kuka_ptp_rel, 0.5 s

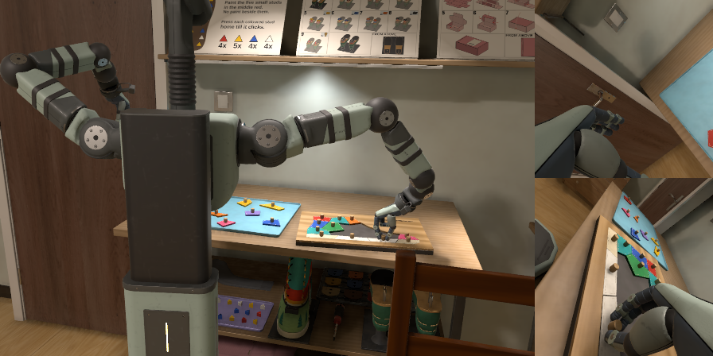R joints 149 67 -52 78 -39 -49 -100, 284 -560 813, -1 1 -100, 62 79 0, 8, tips 12 26 104, 20 48 105, 5 46 105, -9 34 54. L joints 167 58 45 120 72 -12 -34, 440 298 1117, 0 0 -100, -100 0 0, 81, tips 13 10 103, 18 -89 104, 3 -89 105, -11 -90 102. Torso joints 703. Base. Camera -1097 -281 1364, 96 6 -26, 6 -100 2

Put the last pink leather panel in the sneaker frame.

R: PTP_REL {A1 3.47, A2 -3.88, A3 -3.84, A4 3.09, A5 -2.20, A6 0.09, A7 2.29}
R: GRIP(22.5)
R: SET_thumb({thumb_x -0.3, thumb_y -5.2, thumb_z 0.1})
R: SET_index({index_x 0.1, index_y 7.7, index_z 0.1})
R: SET_middle({middle_x 0.0, middle_y 9.7, middle_z -0.1})
